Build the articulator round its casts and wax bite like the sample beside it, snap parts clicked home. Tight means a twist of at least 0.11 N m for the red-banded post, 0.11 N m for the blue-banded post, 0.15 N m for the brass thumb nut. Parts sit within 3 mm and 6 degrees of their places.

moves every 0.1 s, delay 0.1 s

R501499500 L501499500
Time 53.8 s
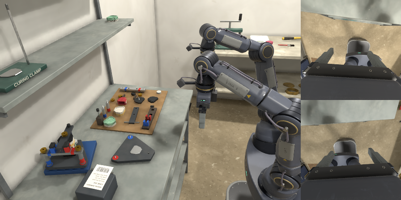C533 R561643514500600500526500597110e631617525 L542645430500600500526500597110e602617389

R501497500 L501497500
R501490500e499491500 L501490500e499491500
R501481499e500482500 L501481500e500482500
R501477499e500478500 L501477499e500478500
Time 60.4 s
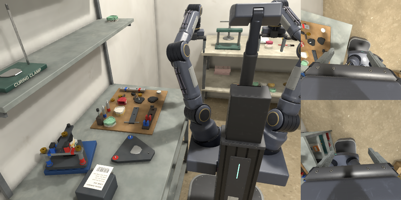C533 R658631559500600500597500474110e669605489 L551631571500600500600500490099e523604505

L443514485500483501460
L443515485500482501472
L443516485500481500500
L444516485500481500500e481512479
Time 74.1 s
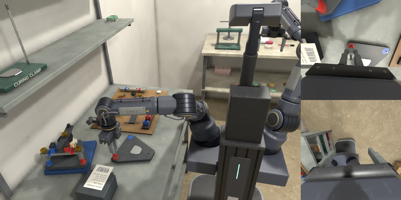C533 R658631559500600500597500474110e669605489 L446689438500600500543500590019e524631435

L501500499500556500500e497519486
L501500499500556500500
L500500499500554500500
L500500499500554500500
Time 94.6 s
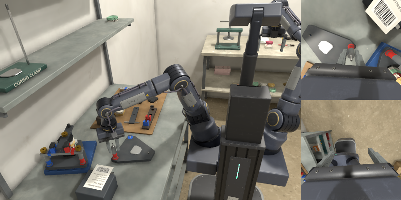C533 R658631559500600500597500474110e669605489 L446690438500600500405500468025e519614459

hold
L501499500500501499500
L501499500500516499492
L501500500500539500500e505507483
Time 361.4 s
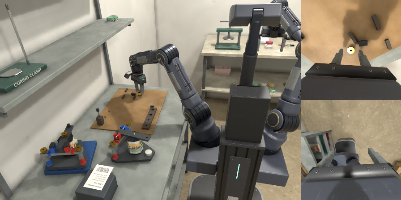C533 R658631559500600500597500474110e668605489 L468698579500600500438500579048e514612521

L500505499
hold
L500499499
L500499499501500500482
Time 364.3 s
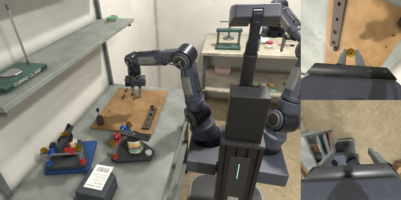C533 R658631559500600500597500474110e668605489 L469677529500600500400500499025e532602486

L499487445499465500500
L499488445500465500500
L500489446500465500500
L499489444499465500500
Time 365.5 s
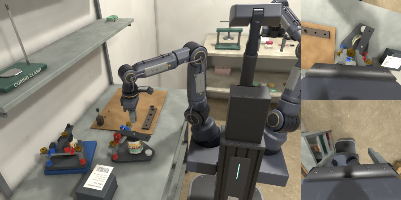C533 R658631559500600500597500474110e668605489 L470664456500600500489500401025e540600490

L499510482e486502505
L500511494499499500500e497501499
L501508499
L500505500
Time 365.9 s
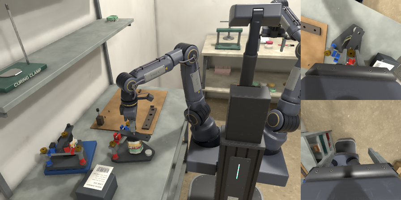C533 R658631559500600500597500474110e668605489 L470668448500600500499500400025e533601493

hold
L500501500
hold
L501500499
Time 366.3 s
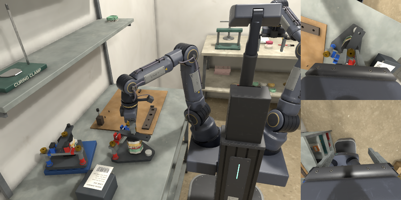C533 R658631559500600500597500474110e668605489 L470670448500600500499500400025e533601493

hold
hold
L500500500
hold
L500500500
L500500501
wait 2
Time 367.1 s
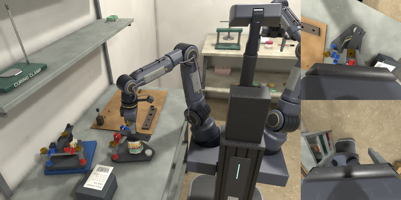C533 R658631559500600500597500474110e668605489 L470670448500600500499500400025e533601493

L501500499
hold
hold
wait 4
L500501500
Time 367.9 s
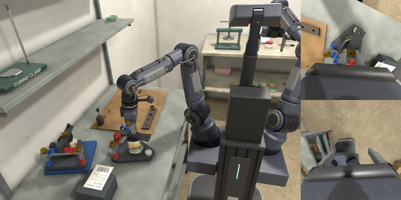C533 R658631559500600500597500474110e668605489 L470670448500600500499500400025e533601493

L500503500
L500504499
L500505499
L500505499
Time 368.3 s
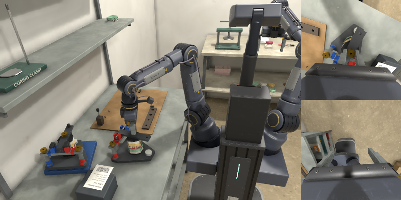C533 R658631559500600500597500474110e668605489 L470672448500600500499500400025e532601493

L500505500
L500505500
hold
hold
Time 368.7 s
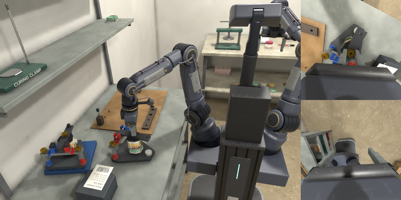C533 R658631559500600500597500474110e668605489 L470674448500600500499500400025e532602494

L500501500500500500492
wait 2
L500503500
L500506499500502500500
L500506500500519500500
L500506500500540500500
L500505499500552500500
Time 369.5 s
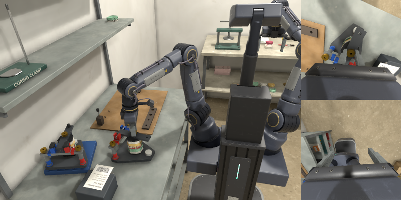C533 R658631559500600500597500474110e668605489 L470674448500600500489500401024e532601492

L500505500500555500504e519502463
L500505500500556500500e518505459
L500505500500555500500e515507460
L500505500500544499500
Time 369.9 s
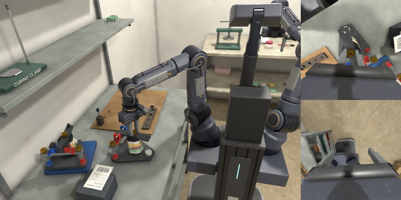C533 R658631559500600500597500474110e668605489 L470674448500600500422499438024e541602478

L500505500500530499500
L500505500500522500500
L500505500500519500500
L500505500500519499500
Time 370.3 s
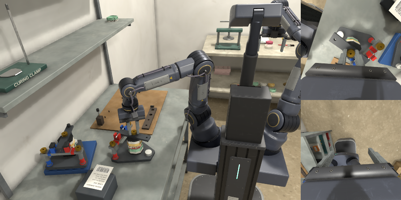C533 R658631559500600500597500474110e668605489 L470674448499600500401499484024e544604469

L500505500500519499500
L500505500500531500500e505510476
L500505500500545500500e506515466
L500505500500554499500e504519462
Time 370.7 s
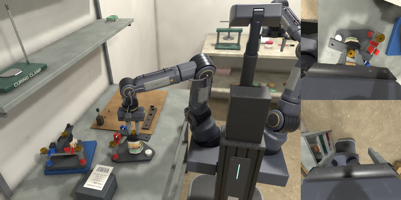C533 R658631559500600500597500474110e668605489 L470674448499600499402500518024e546607462

L500505500500556499500
L500505500500556499500
L500505500500557500500
L500505500500556500500
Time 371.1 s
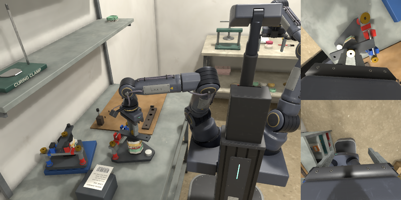C533 R658631559500600500597500474110e668605489 L470674448500600500444500583024e548615448

L500505500500556499500e495526469
L500505500500556499500e493528471
L500505500500554499500e492527475
L500505500500544500500
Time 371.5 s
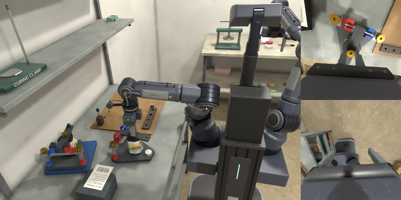C533 R658631559500600500597500474110e668605489 L470674448500600500523500597024e546625436

L500505500500529500500
L500505500500520500500
L500505499500519499500e499504496
L500505499500519499500e501499500
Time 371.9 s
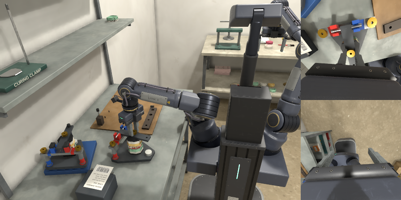C533 R658631559500600500597500474110e668605489 L470674448499600500566500575024e544631430

L500505500500519500500e501501499
L500505500500531500500e501502498
L500505499500546500500e501500500
L500505499500553500500e501500500
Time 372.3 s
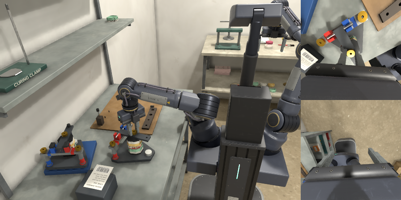C533 R658631559500600500597500474110e668605489 L470674448500600500588500548024e544631430

L500505499499556500500e500503498
L500505499499556500500e500503498
L500505499500554500500e501501500
L500505499500536500500e502498501
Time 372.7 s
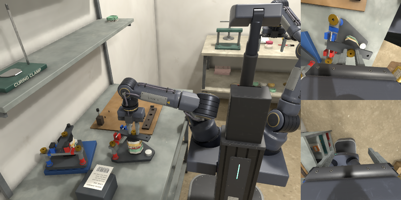C533 R658631559500600500597500474110e668605489 L470674448500600500595500469024e544631430

L500505499499516500500
hold
hold
L500503499
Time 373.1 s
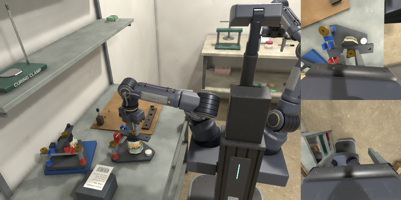C533 R658631559500600500597500474110e668605489 L470674448500600500580500440024e545630431

L500501499500500500510
L500501500500500500508
hold
hold
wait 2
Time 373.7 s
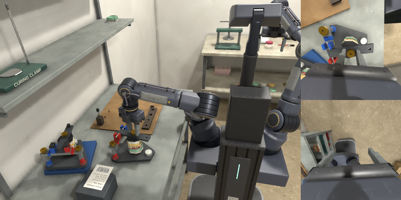C533 R658630559500600500597500474110e668605489 L470675448500600500580500440032e545630431

L500500499500496500500
L500499499500476500500
L500499500500455500500
L501499500500446500500
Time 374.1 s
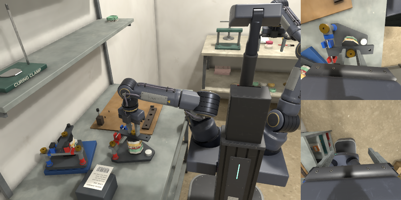C533 R658630559500600500597500474110e668605489 L470675448500600500588500453032e545628433

L501499500500444500500
L500499500500443500500
L500499500500443500500
L500499500500443500500
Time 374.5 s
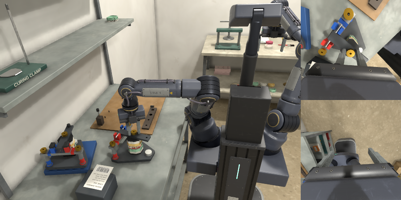C533 R658630559500600500597500474110e668605489 L470674448500600500595500532032e548617444

L500499500501443500500
L500499499500444500500
L500499499500445500500
L500500500500444500500
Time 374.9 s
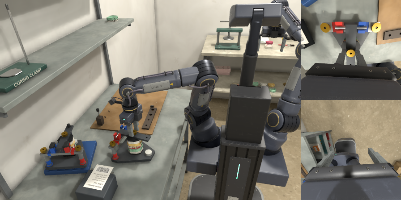C533 R658631559500600500597500474110e668605489 L470674448500600500538500592032e547608458

L501500500500443500500
L501500500500444500500
L500500500500444500500
L500500500500444500500
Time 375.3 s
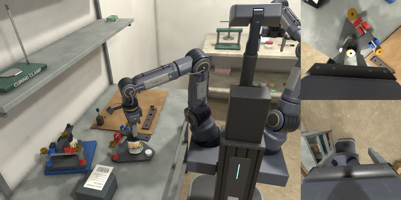C533 R658631559500600500597500474110e668605489 L470674448500600500456500590032e542603475

L500499499500444501500
L500499499500445501500
L501500500500444500500
L500500500501444500500
